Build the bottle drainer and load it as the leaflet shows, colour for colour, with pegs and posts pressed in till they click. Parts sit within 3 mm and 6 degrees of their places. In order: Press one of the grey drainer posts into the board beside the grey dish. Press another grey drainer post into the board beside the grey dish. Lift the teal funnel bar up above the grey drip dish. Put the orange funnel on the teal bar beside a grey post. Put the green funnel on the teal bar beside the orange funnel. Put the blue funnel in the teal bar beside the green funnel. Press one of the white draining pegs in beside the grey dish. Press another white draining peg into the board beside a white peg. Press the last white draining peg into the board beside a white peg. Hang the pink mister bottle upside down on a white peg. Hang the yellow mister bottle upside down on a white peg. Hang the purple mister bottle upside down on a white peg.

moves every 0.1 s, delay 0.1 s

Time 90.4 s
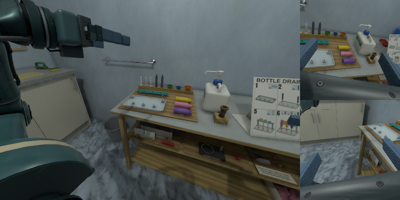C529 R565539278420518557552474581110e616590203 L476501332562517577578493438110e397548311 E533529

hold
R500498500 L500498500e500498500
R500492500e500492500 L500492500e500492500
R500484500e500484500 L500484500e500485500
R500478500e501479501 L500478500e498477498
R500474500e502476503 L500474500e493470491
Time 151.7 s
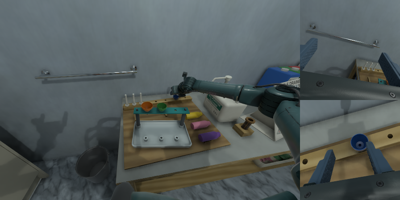C536 R548602407492570571599500510056e596548309 L408498285490517598599493511110e367544214 E488536

R502512508500501500500
R499508503
hold
hold
hold
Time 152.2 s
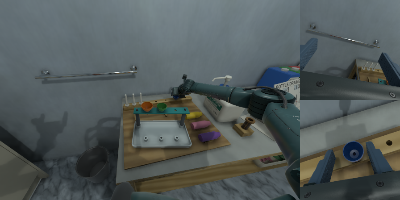C536 R550608412494570571600500508056e592551312 L408498285490517598599493511110e367544214 E488536

hold
R501505502
R502510504
R502517506
R501520507
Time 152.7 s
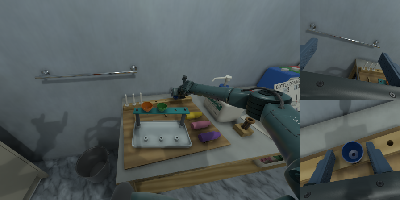C536 R551610413494570572600500508056e591552312 L408498285490517598599493511110e367544214 E488536

R500517506
R500511504
R500505502
hold
hold
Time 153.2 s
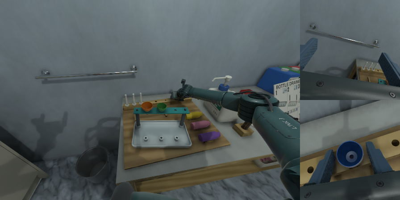C536 R551617416494570572600501508056e586556313 L408498285490517598599493511110e367544214 E488536

R500501500500500500481
hold
hold
hold
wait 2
R500501500499500499496
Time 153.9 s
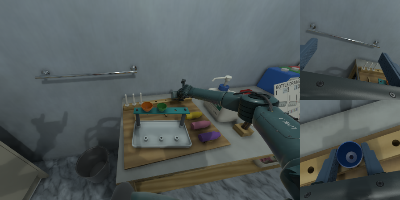C536 R551617416494569572600501508040e586556313 L408498285490517598599493511110e367544214 E488536

hold
hold
R501494500
R500485499
R499476496
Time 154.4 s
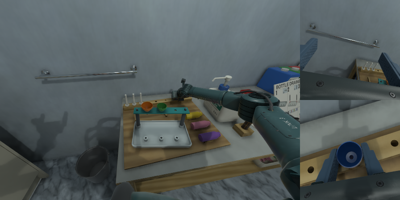C536 R551615416494570571600500508040e586555313 L408498285490517598599493511110e367544214 E488536

R498473490e513484497
R494474478
R491477465
R489477459
R488477456500500501500
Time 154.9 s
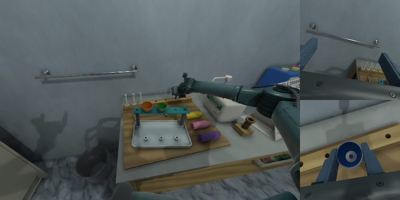C536 R548601404494570571600500508040e596548309 L408498285490517598599493511110e367544213 E488536

R488477455
R488478455e517489487
R488476455e514489489
R488477455e512491489
R488477455500499500500e511491490
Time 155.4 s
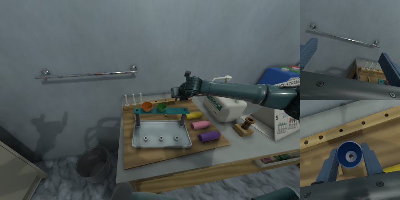C536 R541588379494570572600500508040e607543302 L408498285490517598599493511110e367545214 E488536

R488478455
R488485458
R489493463
R493500474
R496504485
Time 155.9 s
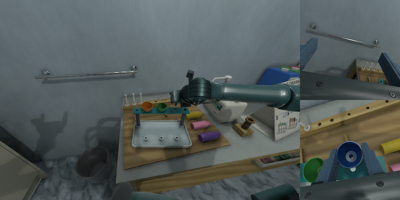C536 R535580357493569572600500509040e611540298 L408498285490517598599493511110e367544214 E488536

R498504494
R498502498
R499500499
hold
hold
hold
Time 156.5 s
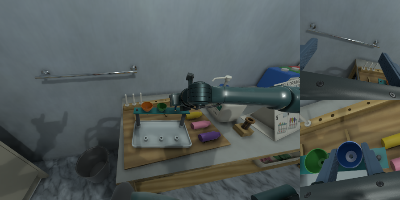C536 R534581354494570571600500509040e611540298 L408498285490517598599493511110e367544214 E488536

R502501500498500500500
R503503500497500500500
R502505500498500501500
R500506500
R500505500
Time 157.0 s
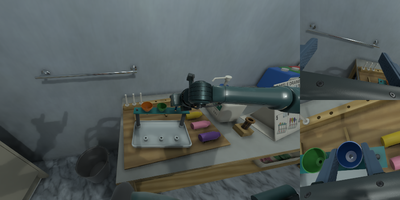C536 R535583354493572569600501509040e611540298 L408498285490517598599493511110e367544214 E488536

R500505500
R500506500
R500506500
R500506500
R500506500
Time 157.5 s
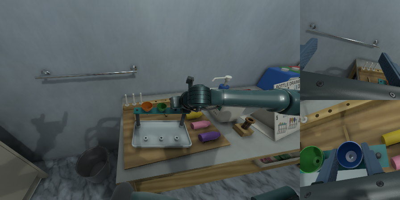C536 R535586354493572569600501509040e611542298 L408498285490517598599493511110e367544214 E488536

R500505500
R500505500
R500506500e499499502
R500506500
R500505500
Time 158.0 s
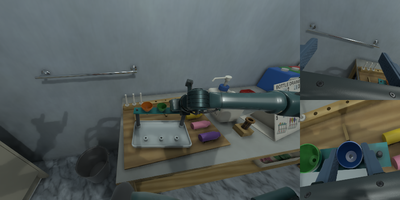C536 R535589354493572569600501509040e611543298 L408498285490517598599493511110e367544214 E488536

R500505499
R500503500
hold
R500500500
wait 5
R500500500500500500511
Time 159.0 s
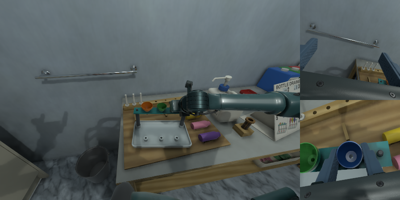C536 R535590354493572569600501509040e611543298 L408498285490517598599493511110e367545214 E488536

hold
hold
hold
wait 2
R500493497
R499484495500500500497
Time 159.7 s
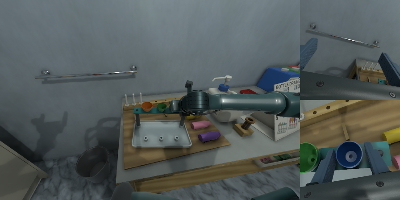C536 R535590354493572569600501509051e611543298 L408498285490517598599493511110e367545214 E488536

R494472498500498499500
R485464504500496499496
R471474514499494500500
R459488522500492500495e469492525
R454497526500492500500e465494526
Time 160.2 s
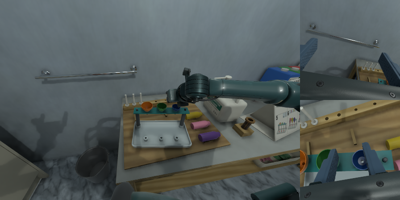C536 R528577356489572569599500515044e607538302 L408498285490517598599493511110e367545214 E488536

R453500527500492500496e463497524
R453502526500492500500
R453503526501491500497
R453506526501491500500
R453509526501492499500
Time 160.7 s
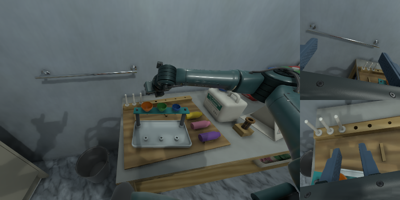C536 R502576370479572566595500531032e586537315 L408498285490517598599493511110e367544214 E488536

R454512526500492500500
R454515526500491500500
R455516526501491500500e456508506
R456518524501492500500
R461519522501493500500
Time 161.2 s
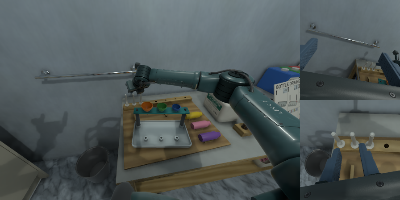C536 R476583384469573561589500546032e561541320 L408498285490517598599493511110e367544214 E488536

R467519520501494500500
R480517514
R493514507
R499508503
R500504501
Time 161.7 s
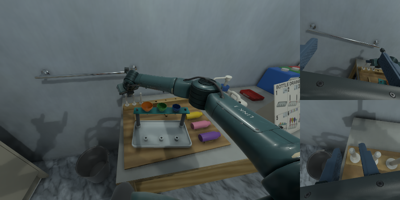C536 R462593393464572559585500552032e544547320 L408498285490517598599493511110e367544214 E488536

hold
R501501501
hold
hold
R499505501499499500500
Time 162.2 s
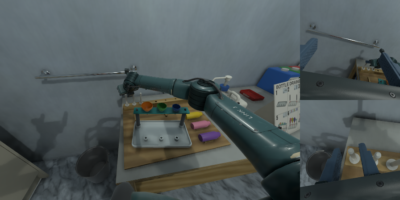C536 R462594393464572559585500552032e544547319 L408498285490517598599493511110e367544214 E488536

R497512503
R495521506499499501500
R493526507
R494527508499500501500
R494523508
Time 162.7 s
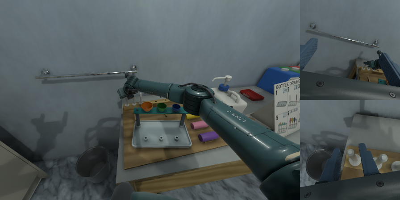C536 R460602396462573557584501554032e539552318 L408498285490517598599493511110e367544214 E488536

R496517506
R497511503
R499505502
hold
hold
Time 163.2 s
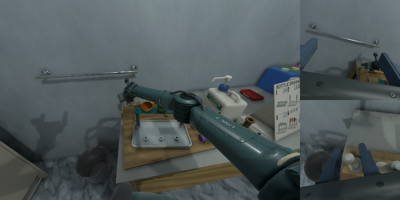C536 R458611398462573557584502553032e531557315 L408498285490517598599493511110e367544214 E488536

R500500500500500500468
hold
hold
hold
hold
hold
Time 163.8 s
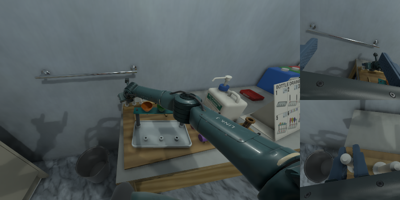C536 R458611399462573557585502553011e531557315 L408498285490517598599493511110e367544214 E488536

hold
hold
R499492500
R500483499
R503474493500499500500
R507470486500498500500
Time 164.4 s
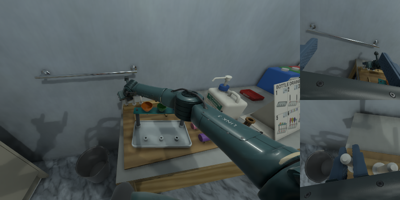C536 R458606398462573557584502554011e532555316 L408498285490517598599493511110e367544214 E488536

R513467478500498500500
R517464471500497500500
R518462468499496500500
R518461468499496499500
R519463466500497499500e535477499
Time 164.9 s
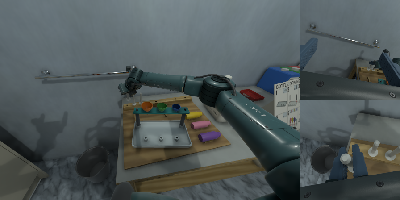C536 R466585384459572555581502559011e553545321 L408498285490517598599493511110e367544214 E488536

R520466464500497500500e534478497
R521471461499496500500
R523477458499496500500
R524485455499496499500
R525492454499496499500
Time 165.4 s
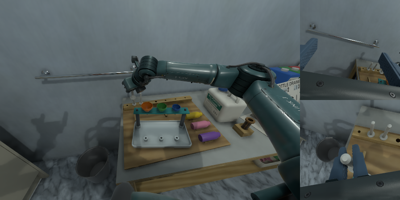C536 R477569362455572553577501564011e573535318 L408498285490517598599493511110e367545214 E488536

R526499454500496500500e534496488
R525508455500496500500
R521523460499495500500
R517536467499495500500
R510547479499495499500
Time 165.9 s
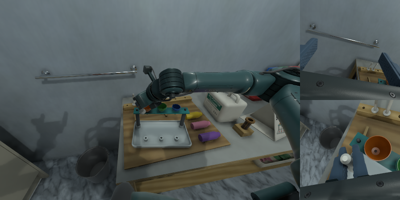C536 R490574339451572549571500570011e590535313 L408498285490517598599493511110e367545214 E488536

R505552489500496499500e506525497
R502550494500496500500
R501546496500496500500
R501534498
R501521499
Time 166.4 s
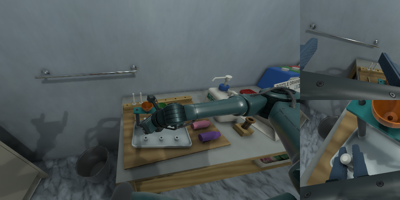C536 R492600334449573546566500575011e594549310 L408497285490517598599493511110e367544213 E488536

R500510499
R500504500
hold
hold
hold
R499503501499500501500
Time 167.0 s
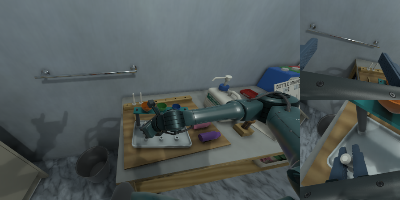C536 R493604333449573546566500575011e594553310 L408498285490517598599493511110e367544213 E488536

R498506501499500502500
R499507500
R500506500e499500500
R500505500
R499504500
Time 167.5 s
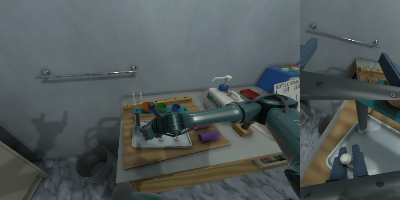C536 R492607334447572545566501575011e594555309 L408498285490517598599493511110e367545214 E488536

R500504499
R500502498
R501502499
R502502501
R501502501
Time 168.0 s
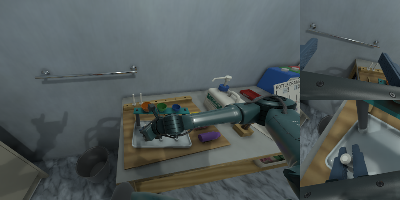C536 R492608333447572545566501575011e594555309 L408498285490517598599493511110e367545214 E488536

R499503502
R499503501
R500503500
hold
hold
R500506500
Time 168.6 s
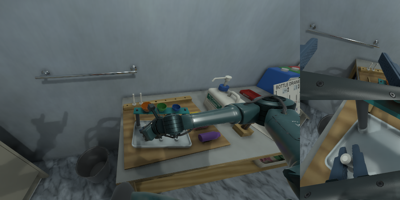C536 R492609334447572545566501575011e594556309 L408498285490517598599493511110e367545214 E488536

R500511500
R500514500
R500514500499500500500
R500517500
R500517500
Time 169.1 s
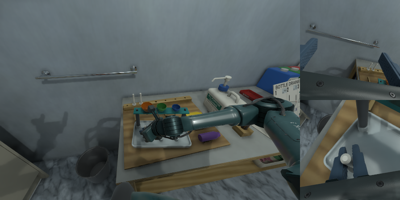C536 R492611334447572546566501575011e594557309 L408498285490517598599493511110e366545215 E488536

R500517500
R500519500
hold
hold
R500509500
R500500500499500499518
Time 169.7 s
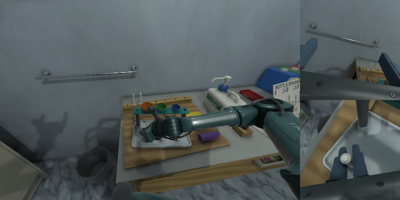C536 R492612334447571546566501575011e594558309 L408498285490517598599493511110e366545215 E488536

R500498499
R500497499499500500500
hold
hold
R500500501
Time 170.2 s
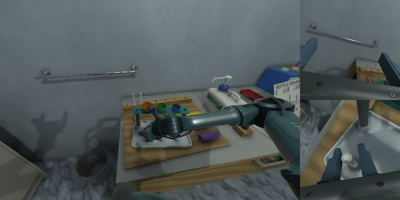C536 R492611333447572545566502575029e594557309 L408498285490517598599493511110e367545214 E488536

hold
hold
R503494497
R507485494
R511471492500501500500e511483496
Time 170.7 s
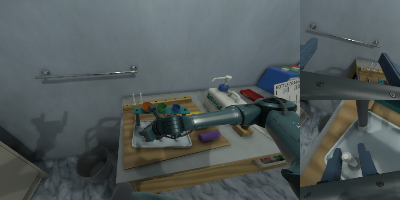C536 R493609332447572544566502575029e595557309 L408498285490517598599493511110e367545214 E488536

R511460494500503500500e511477497
R506452500500505500500e503472501
R499450509500506500500
R492455523501507499500
R488466535501507499500
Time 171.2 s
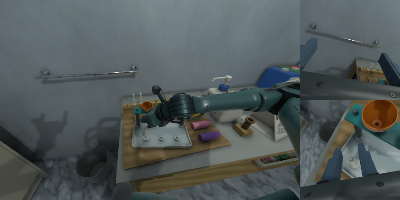C536 R496585334451572549572502570029e598544308 L408498285490517598599493511110e367544214 E488536

R485481544500507500500
R482493550500507500500e474494513
R481501552501506500500e470498513
R482504551501506500500e469503512
R483509551501506500500e467505511
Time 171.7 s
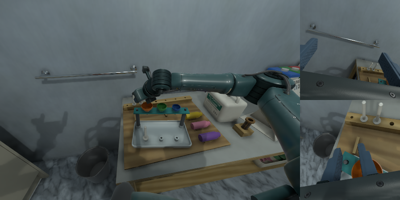C536 R487578359458572555580501560029e585539315 L408498285490517598599493511110e367545214 E488536

R482512551501506500500e465506510
R482516550501506499500e462509509
R483518548501506500500e461509507
R484520545502506500500
R487520539502505500500
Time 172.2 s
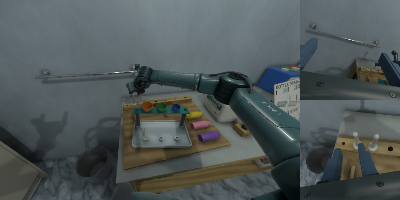C536 R477585387465572559586501550029e565542320 L408498285490517598599493511110e367544214 E488536

R491518524
R496515510
R499510504
R500505501
hold
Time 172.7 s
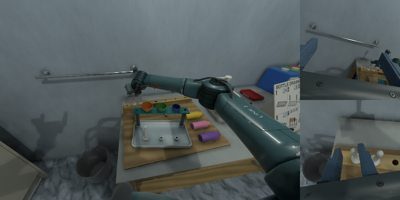C536 R473593396467572561588500548029e553547320 L408498285490517598599493511110e367544214 E488536

hold
hold
R500506502
R499512504499500500500
R497520507
R496526510499500501500
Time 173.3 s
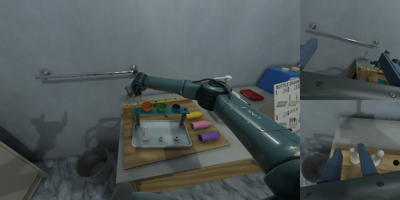C536 R473596396467572561588500548029e552549320 L408498285490517598599493511110e367544214 E488536

R496527509
R496524508
R496517506
R498511504
R499505502
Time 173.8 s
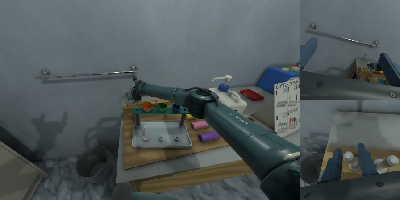C536 R471609401466573560588502547029e544556319 L408498285490517598599493511110e367544214 E488536

hold
hold
R500500500500500500472
hold
hold
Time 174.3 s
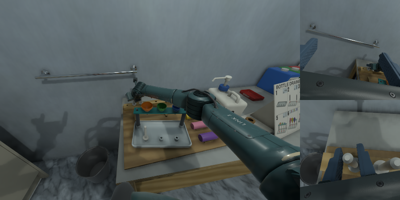C536 R471610401466572560588502547021e543557318 L408498285490517598599493511110e367544214 E488536

hold
hold
hold
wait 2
R500492500
R500483499
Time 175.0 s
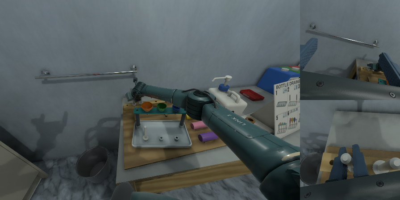C536 R471610401466572560588502547011e543557318 L408498285490517598599493511110e367544214 E488536

R503475494
R508471488500499500500
R514467480500498500500
R517463474499497500500
R518461471499497500500
